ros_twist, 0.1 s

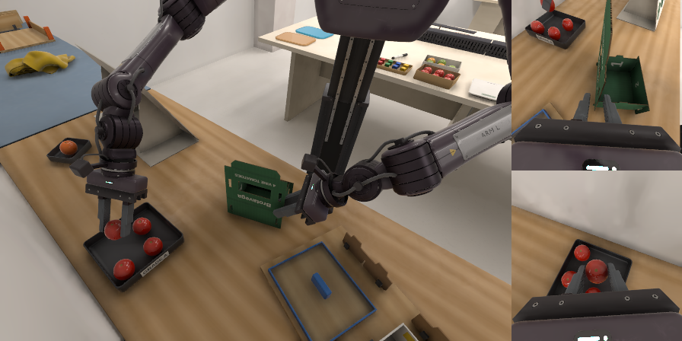R 634 -425 886, 56 5 -83, 9 -100 1, 40. L 460 -98 885, -2 -70 -71, -100 3 0, 24. Base. Camera 848 -42 1373, -69 -22 -69, -32 95 2

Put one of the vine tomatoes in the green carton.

right_twist: {linear: {x: -0.232, y: 0.102, z: 0.029}, angular: {x: -0.09, y: 0.03, z: -0.16}}
right_gripper: {position: 0.039}
left_twist: {linear: {x: 0.000, y: 0.000, z: 0.000}, angular: {x: 0.00, y: 0.00, z: 0.00}}
left_gripper: {position: 0.024}
cmd_vel: {linear: {x: 0.000, y: 0.000}, angular: {z: 0.00}}
